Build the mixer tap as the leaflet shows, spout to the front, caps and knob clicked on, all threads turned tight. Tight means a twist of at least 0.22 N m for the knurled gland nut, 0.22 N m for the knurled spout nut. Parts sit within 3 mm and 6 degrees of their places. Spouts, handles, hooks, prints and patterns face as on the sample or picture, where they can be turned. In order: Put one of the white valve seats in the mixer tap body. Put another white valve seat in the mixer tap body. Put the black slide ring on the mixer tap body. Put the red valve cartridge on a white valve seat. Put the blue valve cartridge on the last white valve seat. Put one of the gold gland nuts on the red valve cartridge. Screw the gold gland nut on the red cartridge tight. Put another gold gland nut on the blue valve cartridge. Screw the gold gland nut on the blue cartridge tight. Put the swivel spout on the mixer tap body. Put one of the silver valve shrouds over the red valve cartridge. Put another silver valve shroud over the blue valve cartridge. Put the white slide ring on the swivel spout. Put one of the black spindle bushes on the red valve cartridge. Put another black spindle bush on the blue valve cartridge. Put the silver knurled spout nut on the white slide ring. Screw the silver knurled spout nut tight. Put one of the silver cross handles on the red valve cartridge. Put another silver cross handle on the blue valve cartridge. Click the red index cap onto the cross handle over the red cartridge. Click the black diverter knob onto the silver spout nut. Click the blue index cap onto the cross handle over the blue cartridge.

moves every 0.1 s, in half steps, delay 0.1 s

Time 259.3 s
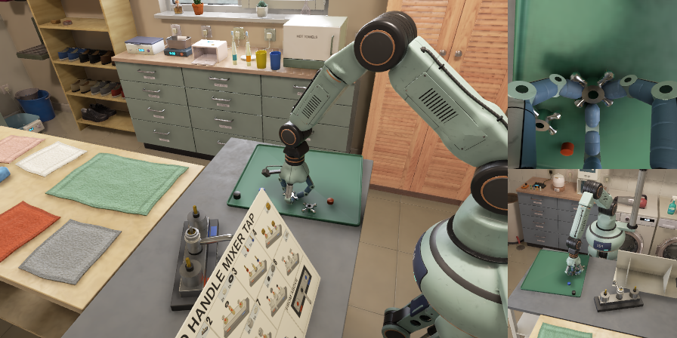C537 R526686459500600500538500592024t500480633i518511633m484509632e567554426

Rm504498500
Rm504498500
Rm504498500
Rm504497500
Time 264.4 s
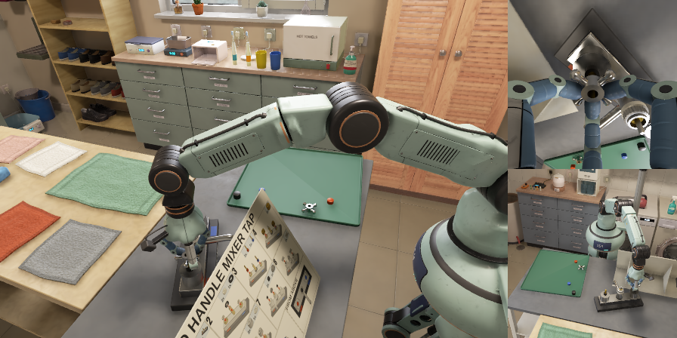C537 R458657378501600500469500595015t500480632i518511632m496503631e542574381

Rt500493500i506504500m484509500
Rt500496501i504502501m486508501
R500500500t500501501i499499501
hold
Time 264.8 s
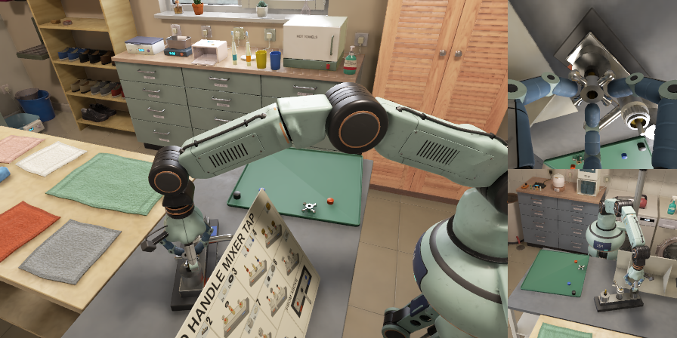C537 R458658378501600500469500595033t500474632i523514632m482511632e541574381

Rm498501501
R500498500
R500490500
R499480499
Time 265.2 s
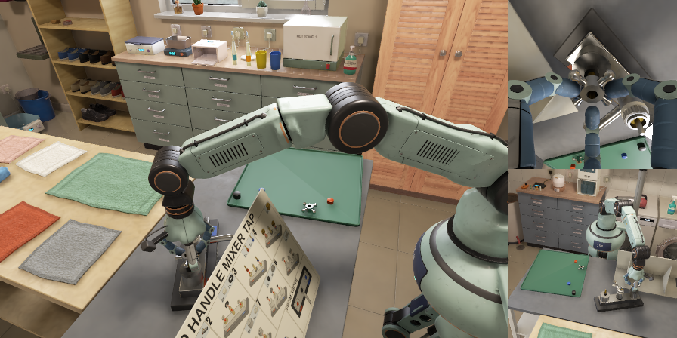C537 R458657378501600500469500595031t500476633i520512633m480511632e542574381

R497472494
R494472492
R491482489500500503500
R488496489
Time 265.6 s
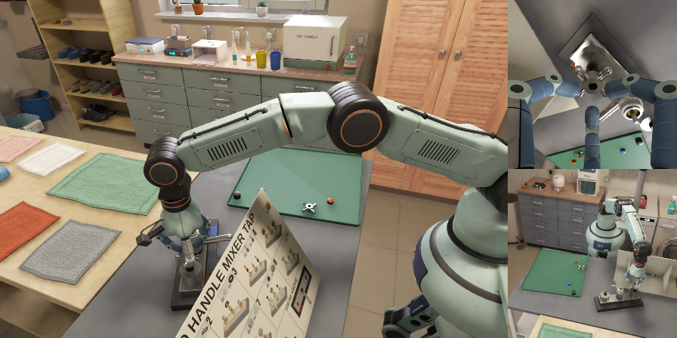C537 R457652376500600500469500595031t500476633i520512633m480511633e542573381

R493500493
hold
hold
R500500500t500505500i496497500m504498500
hold
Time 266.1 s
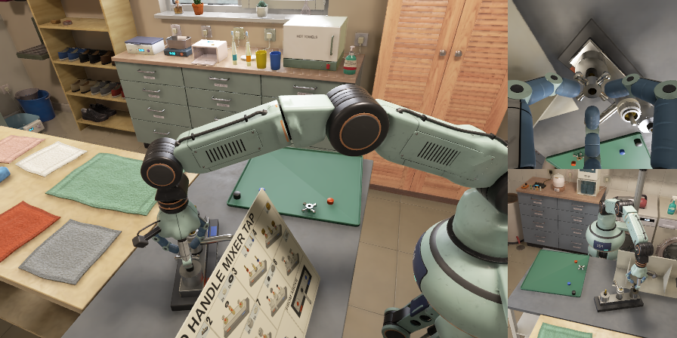C537 R456652375500600500469500595031t500476633i520512633m480511633e541574380

Ri496497500m504498500
Rt500504500i496497500m504497500
hold
Rt500501500i499500500m501500500
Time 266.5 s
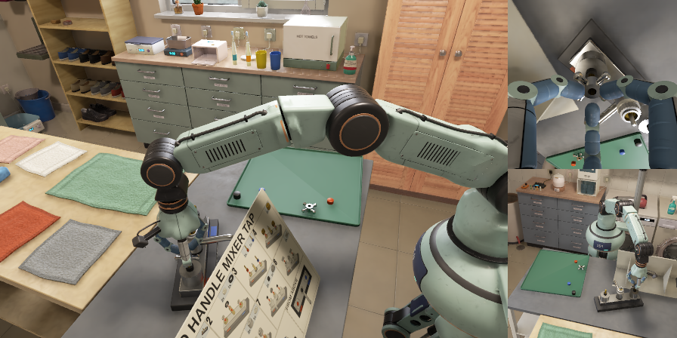C537 R456652375500600500469500595018t500483633i515508633m485508633e541574380

Rt500504497i493496496m507496496
Rt500500499i499500500m501500500
R500502500t500505498i493496496m507496496
R500510500t500500502i502501502m498501502
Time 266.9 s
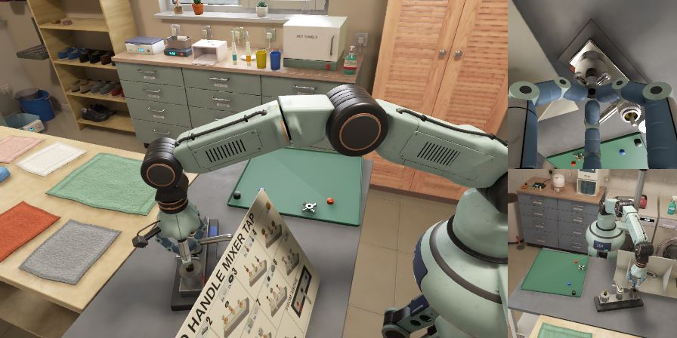C537 R456652375500600500469500595011t500485631i511506631m489506631e541574380

R500520500
R500528500
R500532500
R500540500t500498502i503502502
